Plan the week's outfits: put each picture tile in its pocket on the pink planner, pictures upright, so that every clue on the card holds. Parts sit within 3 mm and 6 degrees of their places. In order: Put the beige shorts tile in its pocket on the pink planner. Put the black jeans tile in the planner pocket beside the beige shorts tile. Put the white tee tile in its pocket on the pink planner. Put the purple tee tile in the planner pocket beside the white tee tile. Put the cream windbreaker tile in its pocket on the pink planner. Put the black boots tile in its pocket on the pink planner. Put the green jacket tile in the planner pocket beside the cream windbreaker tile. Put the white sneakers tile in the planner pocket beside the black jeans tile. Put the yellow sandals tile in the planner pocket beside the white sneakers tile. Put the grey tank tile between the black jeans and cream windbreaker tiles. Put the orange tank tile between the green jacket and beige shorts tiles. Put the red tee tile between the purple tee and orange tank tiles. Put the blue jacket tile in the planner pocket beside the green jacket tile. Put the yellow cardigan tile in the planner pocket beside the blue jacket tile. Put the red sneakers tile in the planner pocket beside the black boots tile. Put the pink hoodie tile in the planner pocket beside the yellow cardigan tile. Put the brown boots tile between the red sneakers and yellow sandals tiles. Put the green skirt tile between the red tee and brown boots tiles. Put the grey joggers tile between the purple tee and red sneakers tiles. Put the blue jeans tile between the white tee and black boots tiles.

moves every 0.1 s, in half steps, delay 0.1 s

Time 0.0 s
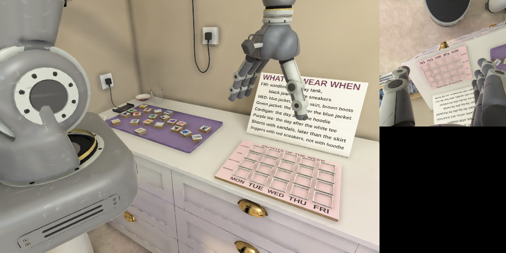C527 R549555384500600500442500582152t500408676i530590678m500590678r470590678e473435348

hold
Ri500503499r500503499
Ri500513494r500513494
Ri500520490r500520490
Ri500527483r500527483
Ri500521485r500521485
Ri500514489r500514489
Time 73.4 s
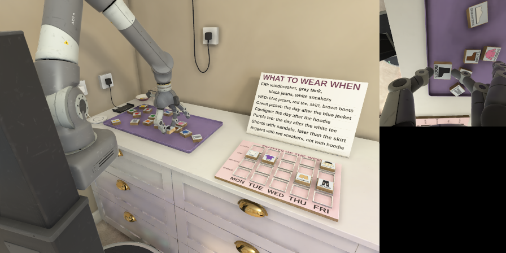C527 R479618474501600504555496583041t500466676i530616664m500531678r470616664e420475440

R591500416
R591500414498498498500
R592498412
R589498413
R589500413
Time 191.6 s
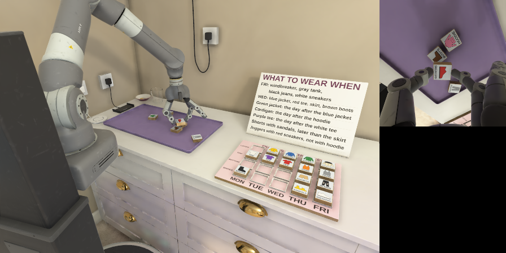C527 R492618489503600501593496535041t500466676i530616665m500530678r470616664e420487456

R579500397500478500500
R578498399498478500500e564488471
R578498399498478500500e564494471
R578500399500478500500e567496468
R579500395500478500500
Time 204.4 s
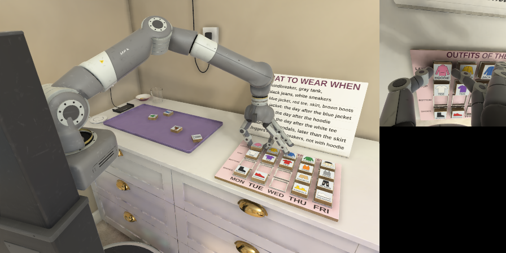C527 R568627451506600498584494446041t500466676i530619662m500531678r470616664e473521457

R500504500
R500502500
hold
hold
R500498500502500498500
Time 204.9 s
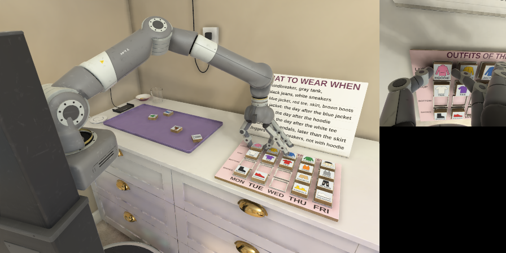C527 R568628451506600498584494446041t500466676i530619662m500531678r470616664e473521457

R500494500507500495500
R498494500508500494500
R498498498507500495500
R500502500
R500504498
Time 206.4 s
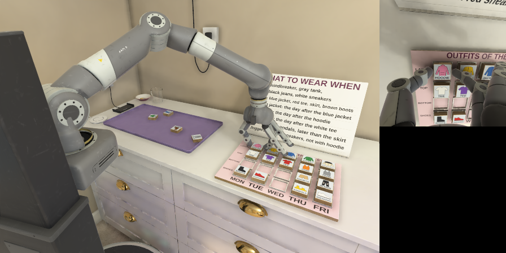C527 R568627451509600503584494446048t500463676i530619662m500534678r470610669e472517456

R481472512500490500500i500504497m500502500r500511491
R460472522500480500500i500504496r500514489
R441476534500470502500i500505496
R417480549498458502500r500508493e440452511
R400484560498448502500r500504496e428448510
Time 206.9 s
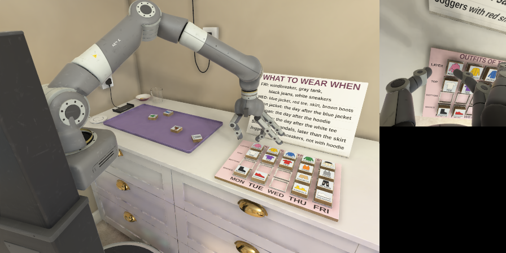C527 R552620460508600505596494473050t500462676i530624657m500536678r470623658e461506457

R391490564495444503500
R394494562495444503500r500502498
R395496565497446503500r500504496
R393498564497446503500
R391500564496444501500
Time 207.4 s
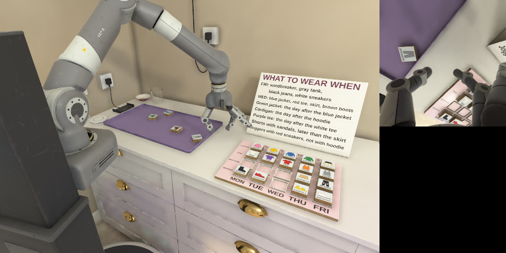C527 R525618476504600505598495520050t500462676i530624657m500536678r470622659e442493456

R393500564496444501500
R394502562496446501500r500503498e443478497
R394506562498446502500e447484498
R396510563498446502500
R403512558496450499500
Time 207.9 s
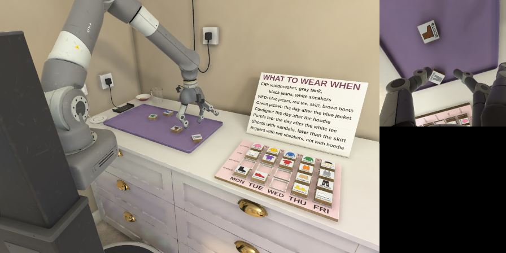C527 R495619493502600504574496568050t500462676i530624657m500536678r470624657e427487455

R419516549498458500500
R438518537500468500500
R462514522500480500500
R479510512500490502500
R491506504500496502500
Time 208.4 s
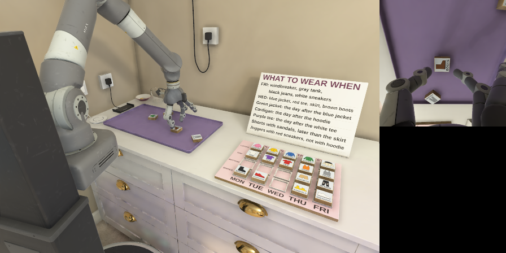C527 R480623502502600503553496585050t500462676i530624657m500536678r470625657e422487456

hold
hold
R500510500
R500524500
R502528500
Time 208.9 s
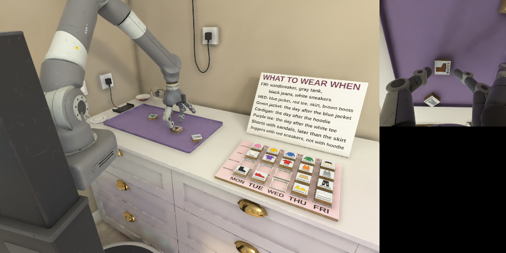C527 R480627502501600503553497585050t500462676i530624657m500536678r470625657e422488457

R502524500
R500518500
R500512500
hold
hold
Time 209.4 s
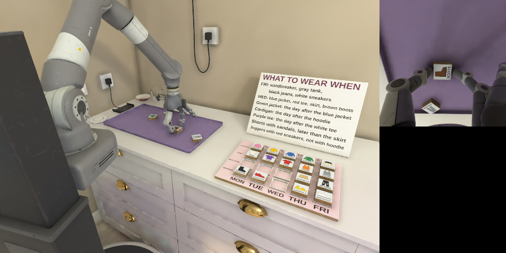C527 R480631503501600503553497585050t500462676i530624657m500536678r470625657e424491459

hold
Rt500505500m500495500
hold
Rt500505500m500495500
Rt500505500m500495500
Rt500501500m500499500
Rt500502499i500497502m500497499r500497503
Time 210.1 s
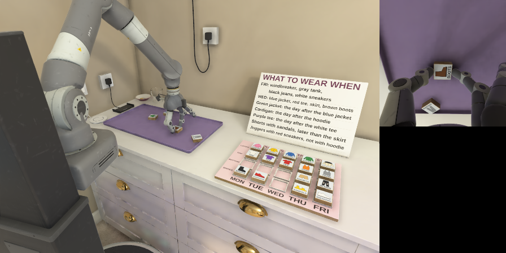C527 R480630502501600503553497585041t500467676i530624657m500532678r470624657e424491459

R500496500i500496503r500495505
R500488500t500503499i500495505m500496499r500493505
R503478495500502500500i500495504r500497502
R509468488500508500500
R520466476500520500500
R533468462500534500500e492486488
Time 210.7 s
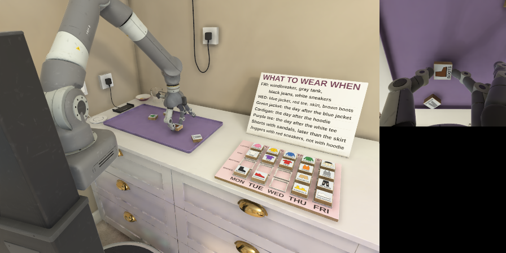C527 R482625501502600503557496582041t500467676i530617663m500531678r470614666e423487456

R547472445500548500500i500499501r500505496
R561478428500560500500
R570484417500568500500
R573490414498572500500
R570496415498572502500
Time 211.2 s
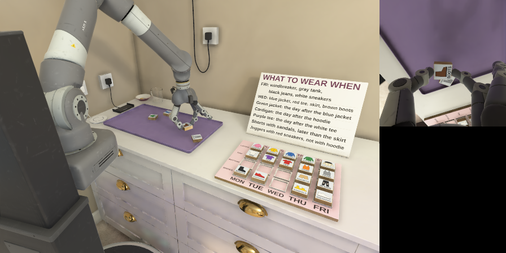C527 R499619480504600502594496535041t500467676i530616664m500531678r470616664e426486454

R570498415500570500500
R574498416500570500500e531524515
R572500416498570500500
R572500416498570500500
R570500415500572500500
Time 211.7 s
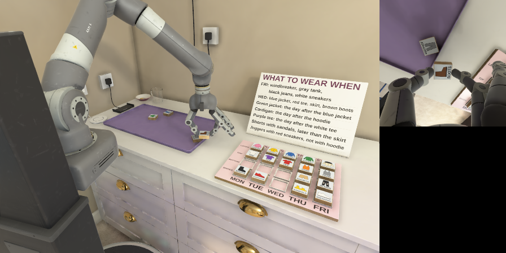C527 R517618459503600499597497474041t500467676i530616664m500531678r470616664e436493458

R573500414500572498500
R572500416498570498500
R572500416500570498500
R570500415500570500500
R571500413500570500500
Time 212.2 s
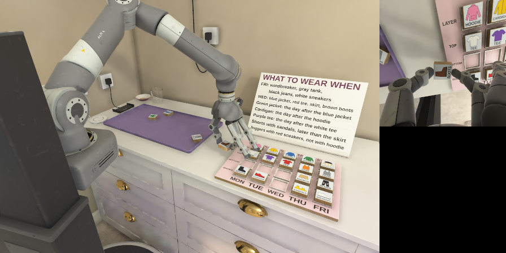C527 R537618435502600497558497418041t500467676i530616664m500531678r470616664e454504459

R572500416500570498500e573556494
R572500416498570498500
R572502416498570498500
R570506415500570498500
R570510417500568498500
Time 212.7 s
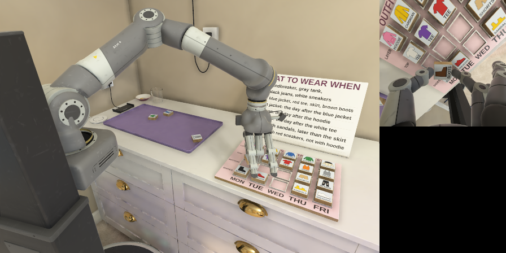C527 R557619412500600496493496400041t500467676i530616664m500531678r470616664e475519454

R561514428500560498500
R548516443500548498500
R534516460500532498500
R520512476498518498500
R508506490500510498500
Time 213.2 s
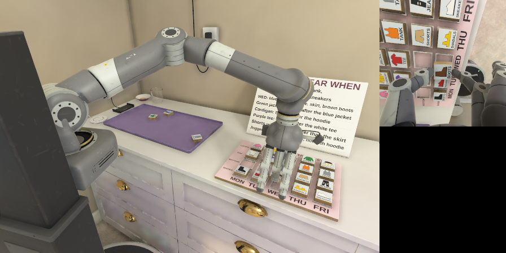C527 R571623396498600497449496414041t500467676i530616664m500531678r470616664e488531445

R503502497
hold
hold
hold
R500506502498500500500
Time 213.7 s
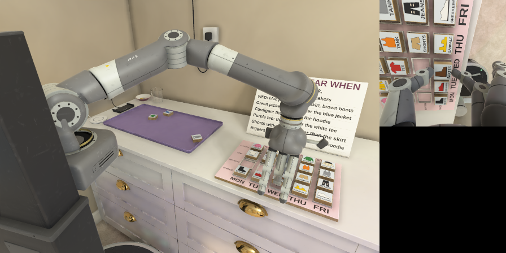C527 R571623395498600497447497415041t500467676i530616664m500531678r470616664e489531444

R500514500
R500518500498498500500
R500514500
R500512502
R500510502
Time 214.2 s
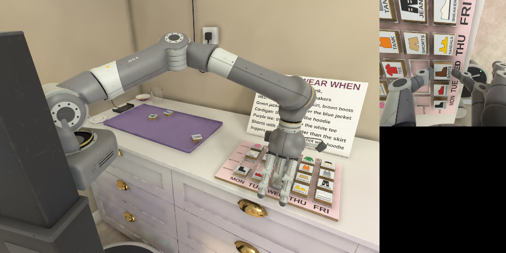C527 R571628395499600496447496415041t500467676i530616664m500531678r470616664e489533445

R498506500
hold
R498502500
hold
hold
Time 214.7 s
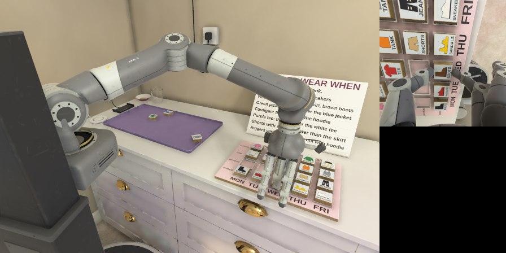C527 R571628395499600496447496415041t500467676i530616664m500531678r470616664e489533445

R500500498501500504500
R500496498504500509500
R502496498506500510500
R500498498506500510500
R500500500
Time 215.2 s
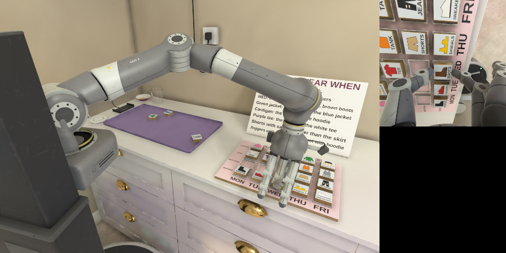C527 R571627395492600500447496415041t500467676i530616664m500531678r470616664e492533440

R502504500
R500504500
hold
R500506500
hold
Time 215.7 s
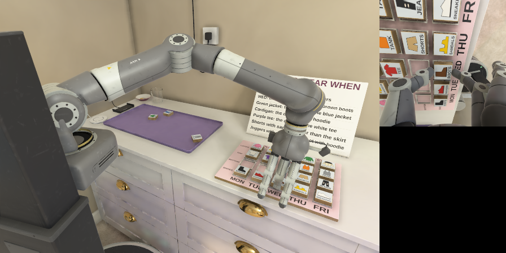C527 R572628395492600501448496415040t500468675i530616664m500531678r470616664e493534440

hold
Rt500501500m500498499r500502499
Rt500499500m500499500r500501500
Rt500498500m500501500
R498504500t500497500m500503500
R500498500t500495500m500504500r500499501
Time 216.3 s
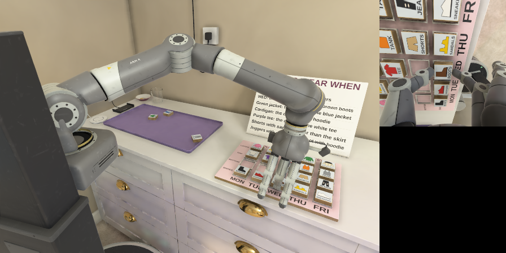C527 R571628395492600501448496415043t500467675i530616664m500533678r470617664e493533440

R500492502
R492480508500494500500i500503498r500503498e492492510
R482470518500488500500t500498501i500506496r500505495
R467470538498476500500i500506495r500506495
R453474555498462500500i500505496r500505496
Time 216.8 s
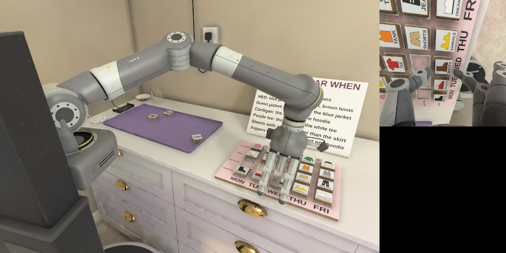C527 R568622399492600499457496410050t500462676i530620661m500536678r470618663e488529444

R435478578500448500500i500505496r500505496
R421482595500438500500r500504496
R414488602498434500500i500502498r500503497
R414494602498434500500r500503497e400450553
R414498600500434500500i500502498r500505496e402454542
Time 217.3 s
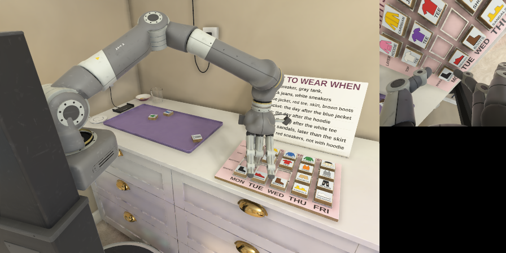C527 R549618421495600496506496400051t500462676i530623659m500536678r470621660e464513460

R414500600500434502500
R412500601500432502500i500503497r500503497
R414500602500432500500
R414498598500434500500
R414498598502434500500
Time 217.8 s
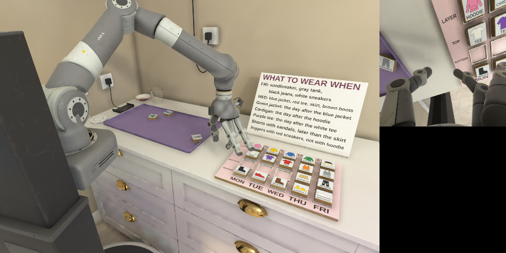C527 R525618449500600494565495425051t500462676i530622659m500536678r470625657e437500464

R414500600502434500500
R414500600502434500500e432474493
R414500600502434502500
R416500598500434500500
R416500598502434500500
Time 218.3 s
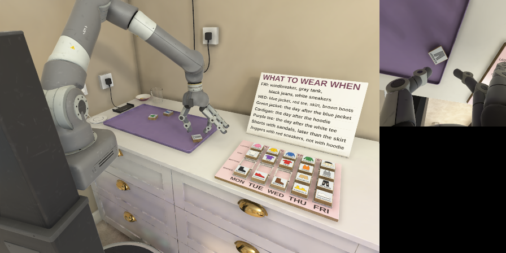C527 R499618479504600496599495486051t500462676i530622659m500536678r470625657e419492461

R414500598502434502500
R414500598502434502500
R414500600502434500500
R416500600504434501500
R414500598502434502500e476506505
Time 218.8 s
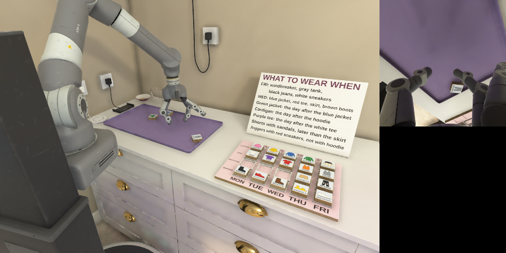C527 R478618504505600500590496542051t500462676i530622659m500536678r470625657e410489459

R416502598502434502500e479514512
R414506598502434502500
R419508595502436502500
R424512592502440502500
R436516576502450502500
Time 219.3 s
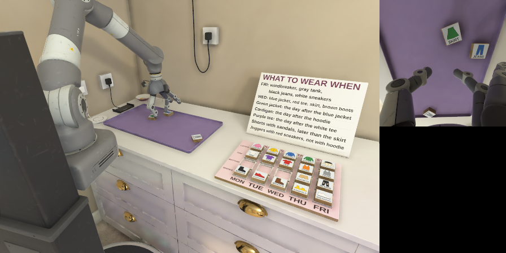C527 R453620533502600502543497590051t500462676i530622659m500536678r470625657e406495464

R450518556502462502500
R469514536504476501500
R485512519502488500500
R494506507502496500500
hold
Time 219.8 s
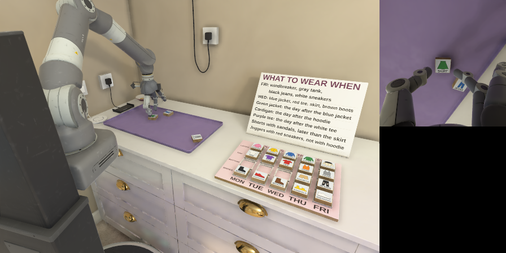C527 R445624542501600503523497597051t500462676i530622659m500536678r470625657e406499468

hold
R500498500
R500502500
R500512500
R500522498
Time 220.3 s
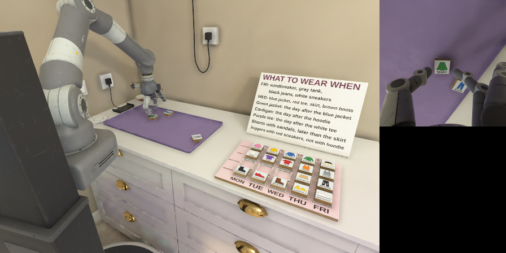C527 R444625542501600504523496597051t500462676i530622659m500536678r470625657e406500468

R500526500
R500524500
R500516500
R502510500
R500506498
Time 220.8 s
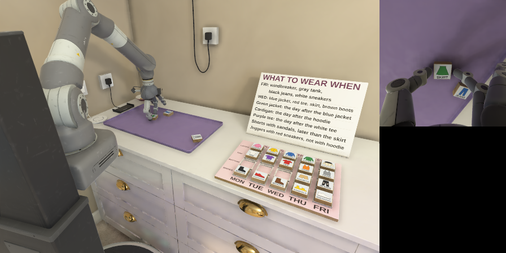C527 R445630542501600504523496597051t500462676i530622659m500536678r470625657e406502470

hold
R500500500
hold
Rt500504500i500502498m500495500
Rt500505500
Rt500505500m500495500
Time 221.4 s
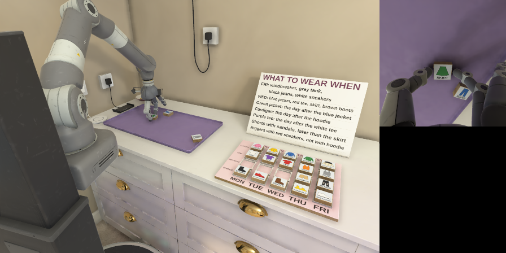C527 R445631542501600504523496597045t500465676i530622660m500533678r470625657e406502470

Rt500505500i500503497m500495500
Rt500502500m500495500
Rt500502499i500502498m500497499r500498502
R500498500i500501499r500495504
R500490500i500500499r500493506
R500482498r500494505
R508472492500502500500i500501499r500496503
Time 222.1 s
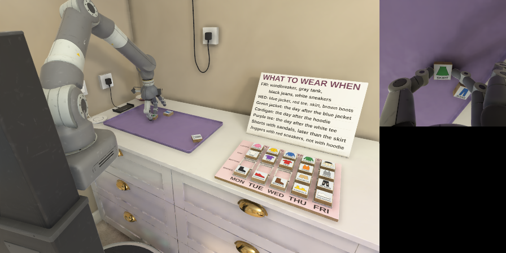C527 R444629542501600504523496597041t500467676i530617664m500531678r470619662e406501469

R518466484500508500500
R534466467500514500500e500474480
R551470448500520500500
R569476429500528500500r500499501
R584480416500534500500
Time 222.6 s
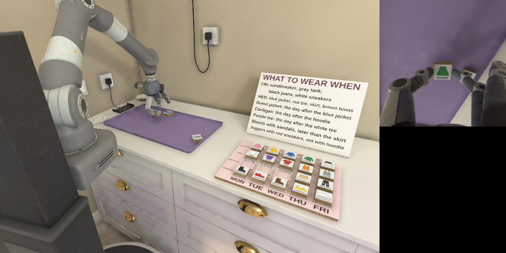C527 R453621533502600504535495594041t500467676i530616665m500531678r470616664e408493463

R592486410500536500500
R590492410498536500500
R590498410498536500500e530488486
R590498410500538500500e531492489
R590500410500538500500
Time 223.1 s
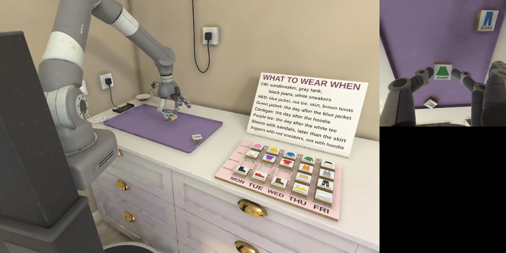C527 R481618506503600504568495573041t500467676i530616665m500531678r470615664e418487457

R590500410498536500500
R590500410498536500500
R590500410500536500500
R590500410500536500500
R592498410498536498500
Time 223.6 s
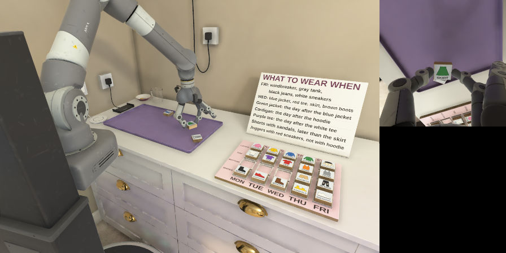C527 R503618483503600503587496548041t500467676i530616665m500531678r470615664e431487454

R590500412498536498500e549514501
R590500410500536500500e555520502
R590500410500536500500
R590500410500536498500
R590500410500536498500
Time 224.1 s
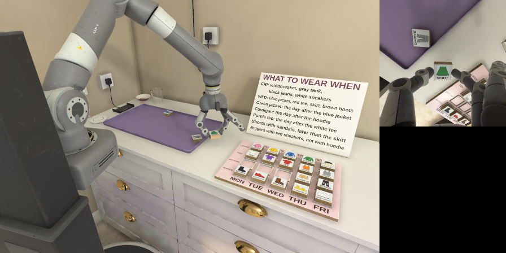C527 R529618458504600501599496515041t500467676i530616665m500531678r470615664e447492453

R590498410500538498500
R590500410498536498500
R590500412498536498500
R592500410500536498500e574546480
R590504410500536498500
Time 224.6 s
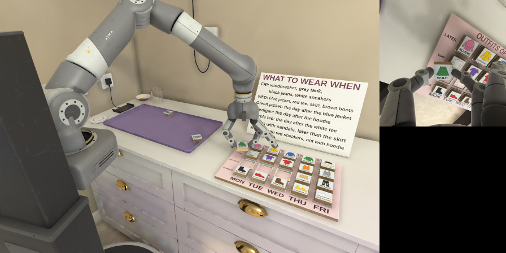C527 R556618431505600499597495477041t500467676i530616665m500531678r470615664e467503449

R588508411500536498500
R582510416500534498500
R569514429500528498500
R553516448500520498500
R533514471501512496500
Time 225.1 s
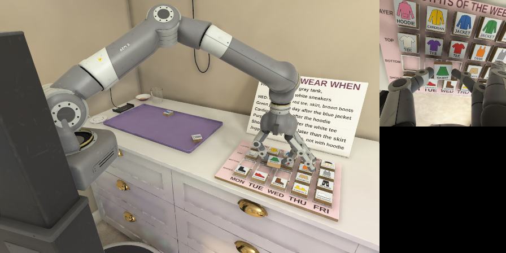C527 R577622410504600497586495450041t500467676i530616665m500531678r470615664e486517439

R518510484499508496500
hold
R500500498500500500500
hold
hold
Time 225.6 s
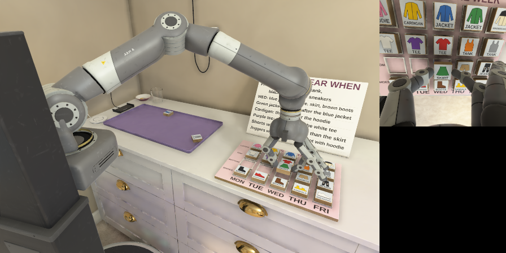C527 R579623408505600497585495447041t500467676i530616665m500531678r470615664e488519437

R498508502498500498500
R498514502499500496500
R498516500
R498514500
R500512500
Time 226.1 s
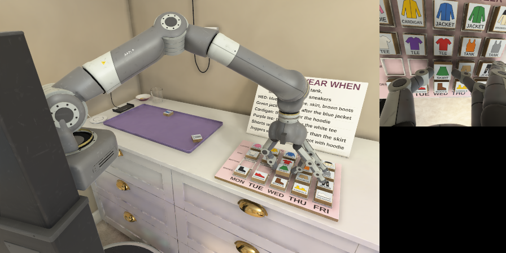C527 R579626408506600497585493447041t500467676i530616665m500531678r470615664e488519438

R500510500
R500506500
hold
R500500500
hold
hold
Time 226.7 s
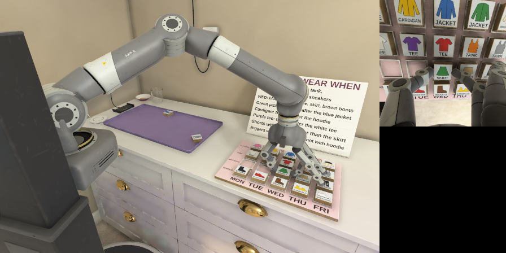C527 R579628408507600497585493447041t500467676i530616665m500531678r470615664e488520438

Rt500501500i500502499m500498500
R498502502t500500501i500501500m500500501
Rt500498500m500502500
R500498500t500496500m500503500
R500494500t500495500m500504499
R498488502t500495500
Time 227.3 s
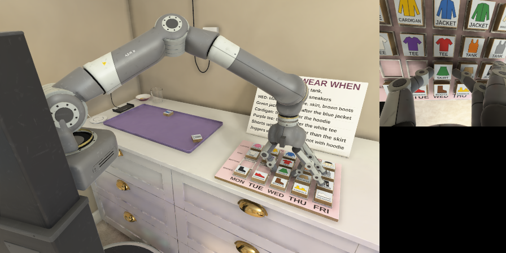C527 R579628408507600497585493447045t500465675i530616665m500534678r470615664e488520438

R492478508500502500500t500496500e487490513
R482472516500506500500i500504497m500501500r500503497
R466472533500512500500i500506495r500506495
R449476546500516500500i500506495r500507494
R430480566500520502500i500505495r500506495
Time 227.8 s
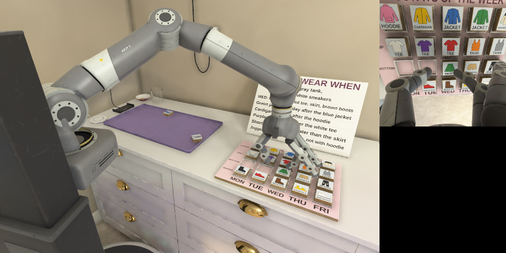C527 R572621415507600497580492440051t500462676i530621661m500536678r470620660e480514445

R415484579500526502500i500504497r500504497
R409488586500528502500i500503497e414480565
R407492586502528502500e413488560
R407498586501528504500
R409500586501528504500
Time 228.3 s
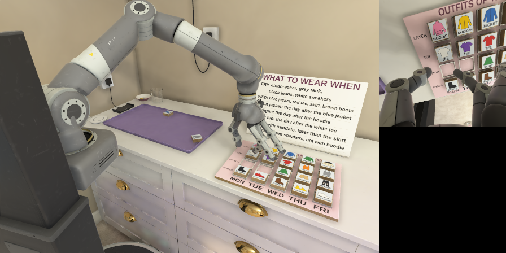C527 R544618440505600496559494420051t500462676i530625657m500536678r470624657e456508461

R409500586502528502500
R407502586500528502500
R407502586500528502500
R409506586501526504500e410514535
R412510583501526504500
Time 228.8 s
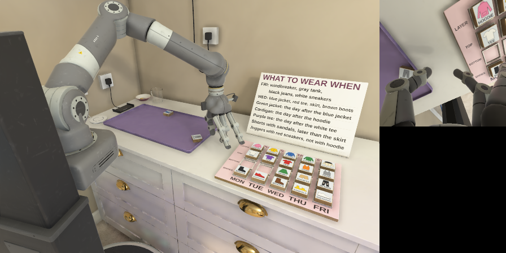C527 R521619461503600496538495408051t500462676i530625657m500536678r470624657e430509472

R417514578502526502500
R430516564502520500500
R446518547502516502500
R466516531502510502500
R483512519
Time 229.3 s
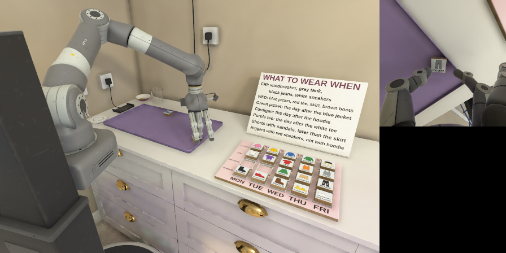C527 R504623477501600496521496402051t500462676i530625657m500536678r470624657e413513477

R492506506500502500500
hold
hold
hold
R500510500
